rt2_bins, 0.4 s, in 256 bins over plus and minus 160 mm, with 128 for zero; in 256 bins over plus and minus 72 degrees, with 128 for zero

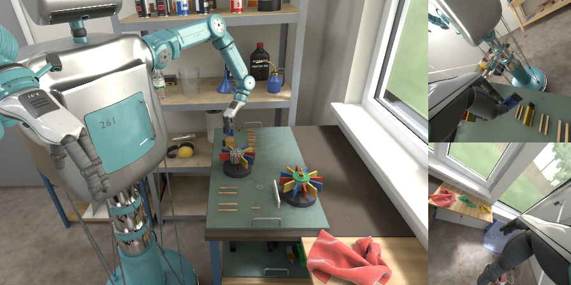R 390 -267 1288, 0 0 -100, 100 0 0, 96, tips 15 -12 123, 21 106 124, 4 106 125. L 146 530 919, 0 -1 -100, 2 100 -1, 0, tips 15 -39 124, 16 -55 126, 7 -45 64. Base. Camera 770 -412 1541, -52 68 -52, 81 58 -6

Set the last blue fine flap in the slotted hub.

0 128 128 128 128 128 128 0 128 128 128 128 128 128 128 128 128 169 61 155 127 127 64 253 128 128 128 128 128 128 128 128 128 128 128 128
